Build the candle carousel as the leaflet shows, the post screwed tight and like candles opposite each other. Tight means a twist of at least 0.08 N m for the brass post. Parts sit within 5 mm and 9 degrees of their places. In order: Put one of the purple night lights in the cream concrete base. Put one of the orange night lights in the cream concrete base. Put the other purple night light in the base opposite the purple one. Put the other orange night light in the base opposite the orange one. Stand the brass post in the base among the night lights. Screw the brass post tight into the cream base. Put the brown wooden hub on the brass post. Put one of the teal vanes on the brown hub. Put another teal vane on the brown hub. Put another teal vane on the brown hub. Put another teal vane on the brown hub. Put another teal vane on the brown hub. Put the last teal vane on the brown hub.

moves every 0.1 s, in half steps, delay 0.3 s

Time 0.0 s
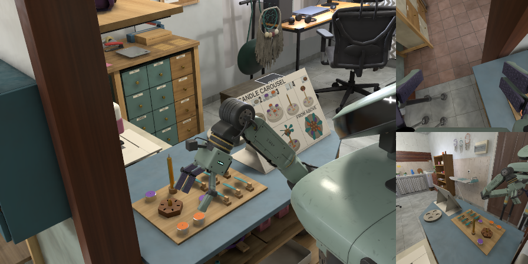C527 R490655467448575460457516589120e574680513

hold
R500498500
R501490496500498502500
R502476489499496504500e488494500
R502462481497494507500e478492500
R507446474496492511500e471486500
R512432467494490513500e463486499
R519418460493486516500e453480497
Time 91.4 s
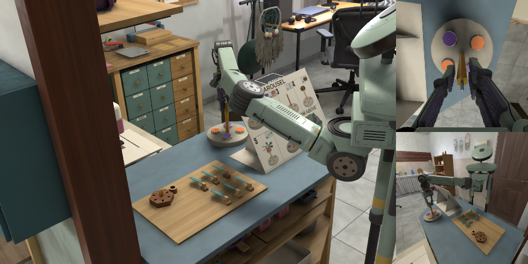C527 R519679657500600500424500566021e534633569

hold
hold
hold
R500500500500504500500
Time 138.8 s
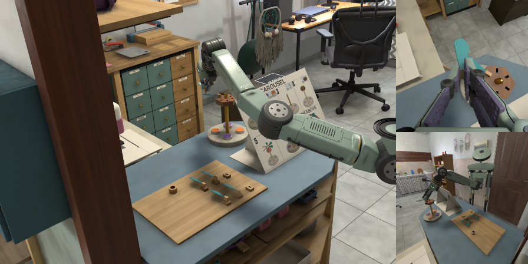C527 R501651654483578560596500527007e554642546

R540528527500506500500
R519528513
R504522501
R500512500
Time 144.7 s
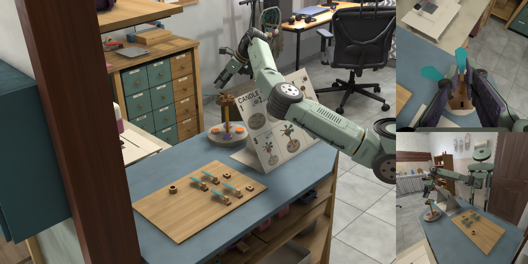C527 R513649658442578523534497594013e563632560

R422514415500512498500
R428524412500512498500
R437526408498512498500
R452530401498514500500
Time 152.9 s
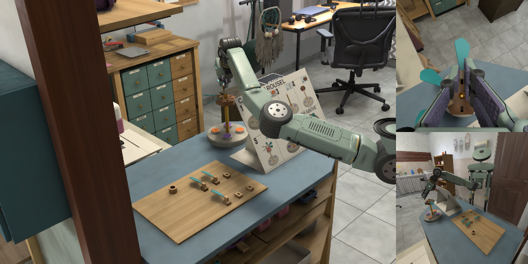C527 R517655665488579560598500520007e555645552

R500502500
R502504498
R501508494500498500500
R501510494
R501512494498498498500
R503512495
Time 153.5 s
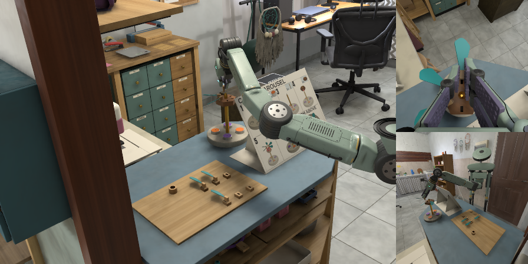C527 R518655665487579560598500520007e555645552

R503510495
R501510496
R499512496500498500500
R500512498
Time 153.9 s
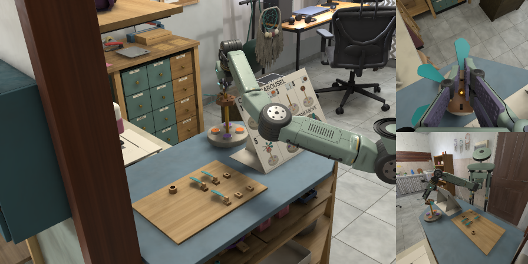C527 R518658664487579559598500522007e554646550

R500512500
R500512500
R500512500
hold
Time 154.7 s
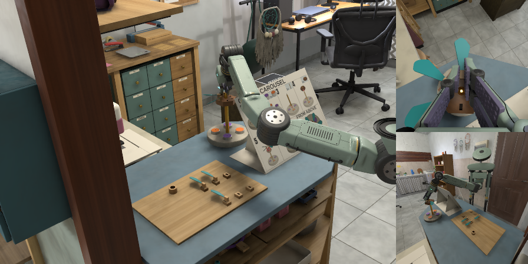C527 R518662663487579559597500522007e553649548

R496500499500476500500
R493500497500468500500
R493500495500464500500
R491500496500462500500
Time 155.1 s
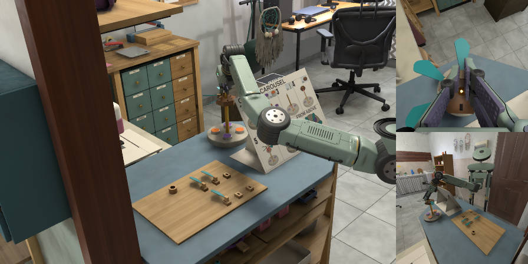C527 R517662663483579558596500529007e553648548

R493500495500462500500
R493500495498462500500
R495500495498462500500
R495500495500462500500
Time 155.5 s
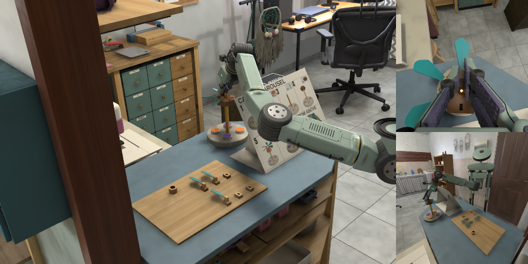C527 R516662662466579551583500556007e554644548

R493500493500462500500
R495500495500462500500
R497500495500462500500
R496500493500462500500
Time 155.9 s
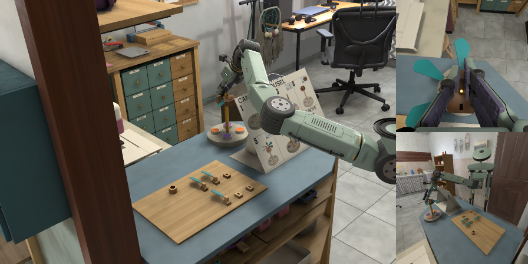C527 R514662661454580539565500576007e556640551

R495500493500464500500
R497500495498466500500
R499500494498474500500
R499500496500482500500
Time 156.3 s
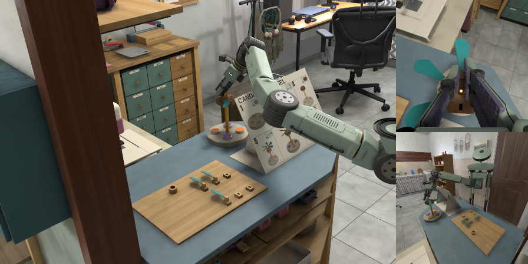C527 R513662659445580526542499591007e560637558

hold
hold
hold
R500500500500500500510
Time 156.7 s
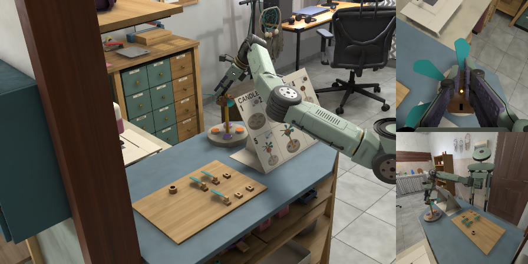C527 R513662659442580518529500596007e562636561

R500500500500500500506
hold
hold
hold
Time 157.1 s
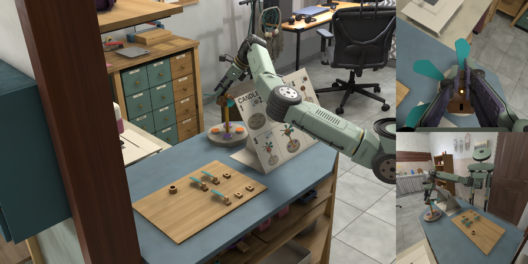C527 R513662659442580518529500596011e563636562

hold
R500482500
R498460498
R494434491500504500500
R485428476500510500507
R465452446500514500500e479486445
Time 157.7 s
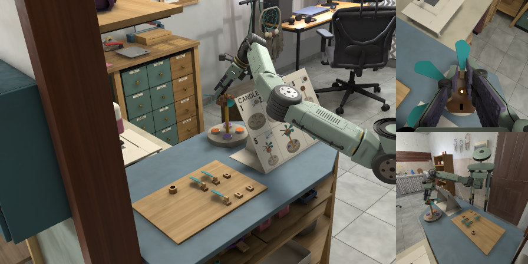C527 R513660659442580518529500596013e563636562

R443484419500516500500e458504412
R432510403500518500500e450516392
R434518403500518500500e456522390
R442520403500518500500
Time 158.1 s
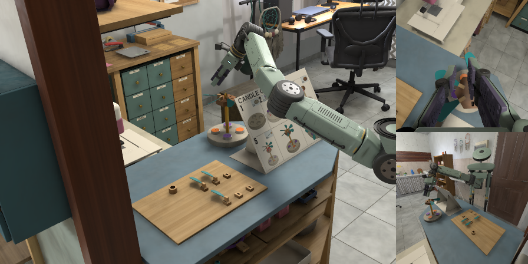C527 R508648651444580522536500593020e563631558

R450522402500516500500
R461524396500518500500
R472524391500518500500
R488522386500518498500
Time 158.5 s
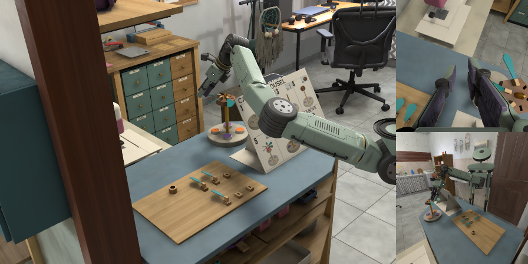C527 R495652631447579529548500588020e554635535

R503522389500518498500
R519522388500518498500
R532522392500518498500
R540522392498518498500e527544391
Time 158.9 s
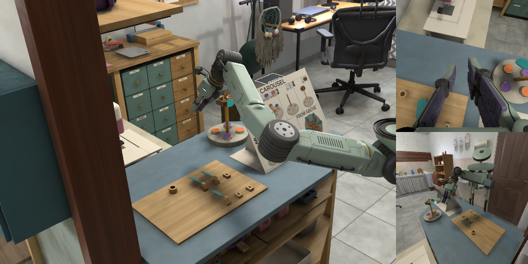C527 R491657605451579537560500580020e552643504

R544526393498518498500
R542538402500516498500
R539558411500514498500
R527582440500510498500
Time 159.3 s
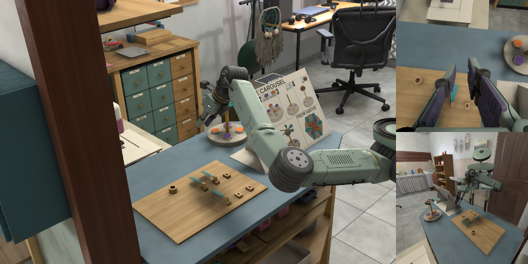C527 R499661582456579543570500572020e557651481

R515604464498506498500
R507610486
R503598495
R502576500
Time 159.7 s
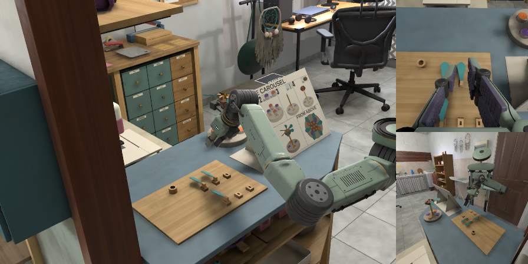C527 R505677568459579546575500566020e565665466

R500548500
R500526500
R500514500
hold
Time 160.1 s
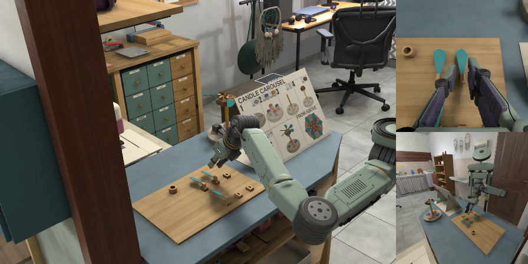C527 R505693568460579546575500566020e567674463

hold
hold
R500516500
R500532500500502498500
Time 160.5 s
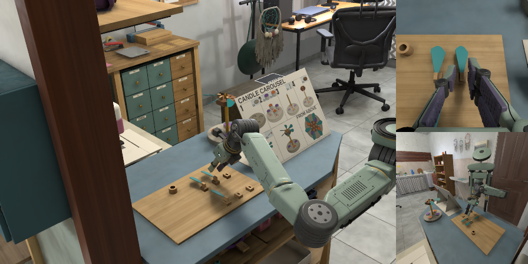C527 R505695568460579545575500566020e568675463

R500540500
R498534500
R500522500
hold
hold
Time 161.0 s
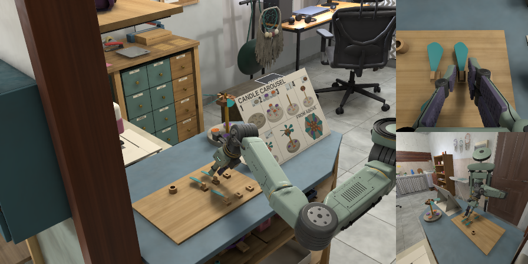C527 R505701568461580546576500565020e568679463

R500500500500500500480
hold
hold
hold
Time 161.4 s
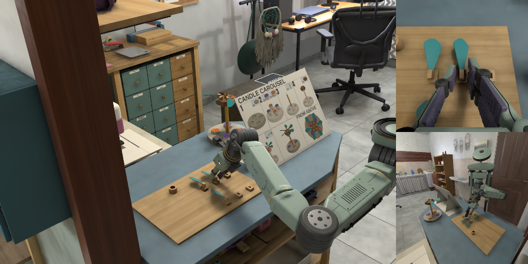C527 R505703568461580546576500565020e569679463

hold
hold
hold
hold
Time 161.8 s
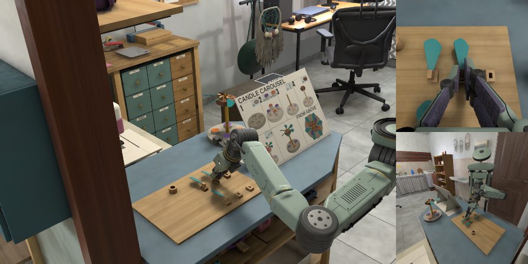C527 R505703568461580546576500565008e569679463

hold
hold
R500482500
R498464502
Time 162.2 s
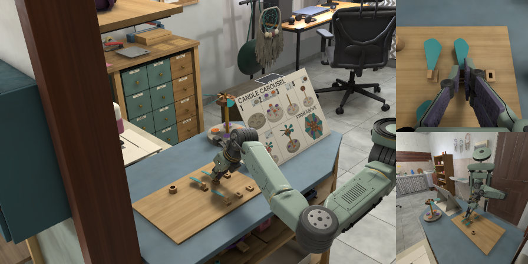C527 R505703568461580546576500565007e569679463

R494444520500504500500
R484438542502508502500
R473438569502510502500
R466444588500512500500
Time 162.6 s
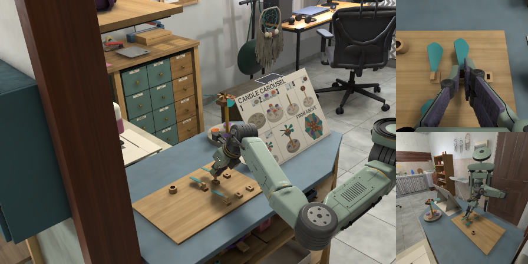C527 R505698568461580546576500565007e568677463

R462452597500512500500
R461454600502512502500
R462454599503512504500e460476598
R461452601503512504500
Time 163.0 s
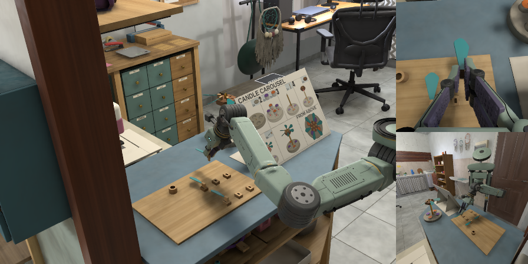C527 R498685586466580549581499558007e556667480

R463454601502512502500
R463452601502512502500
R469452602503514504500
R475452603503514504500
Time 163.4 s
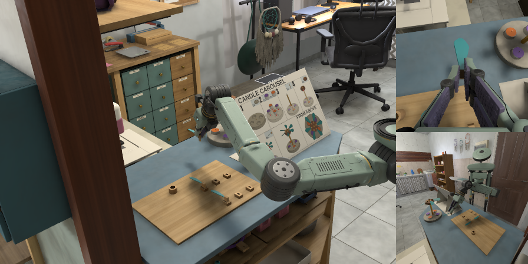C527 R491676604470579553586499551007e550662495

R486448605503514504500
R500448604500514502500
R520450600500514502500
R538450599502514502500
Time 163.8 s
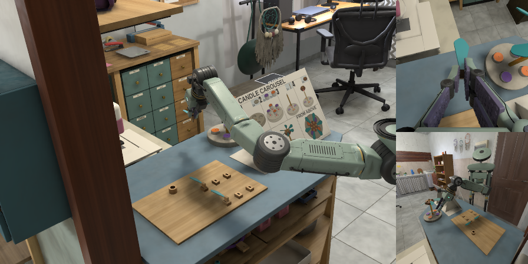C527 R485665628476579557591498541007e548652526

R559456584503512504500
R577460572503512504500
R590464564500514502500
R591470558500514500500
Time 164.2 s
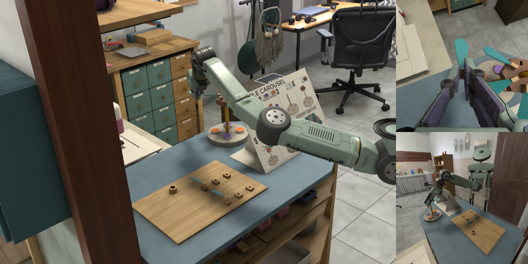C527 R491656646481578560595498532007e552646543

R590488554502512500500
R576510544502510500500
R549526529
R521530512500504498500
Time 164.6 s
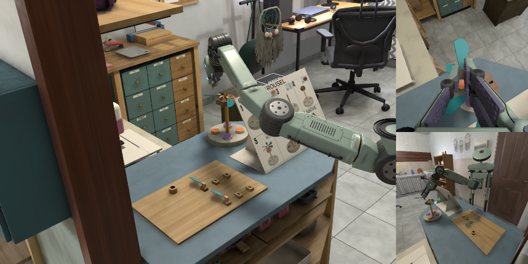C527 R511649661486577562597500523007e556642550

R505524503
R500512500
R500506500
hold
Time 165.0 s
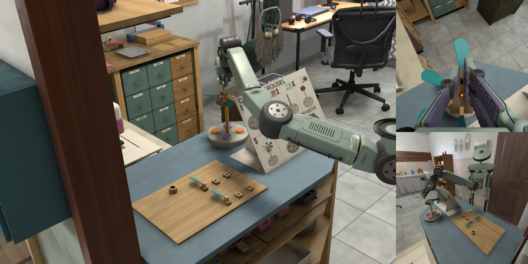C527 R518654665488577562598499519007e555645550

hold
hold
R502502498
R501506496
R501510494
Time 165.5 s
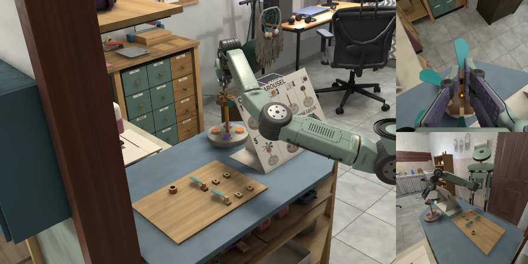C527 R518655665488577562598499519007e554645550

R501510494
R501510494500498498500
R501510494
R501510496
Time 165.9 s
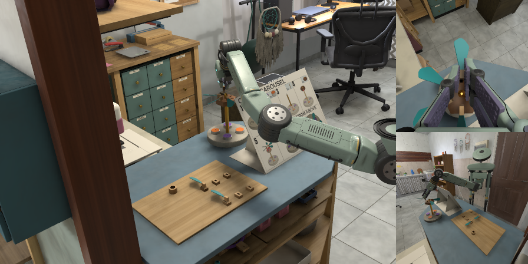C527 R518656664488577562598499519007e553647548

R502512498
R500512498
R500512498
R500512498
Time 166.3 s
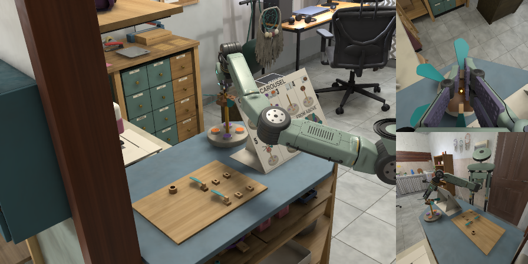C527 R518658663488577562598498520007e553647547

R500512500
R500510500
R500506500
hold
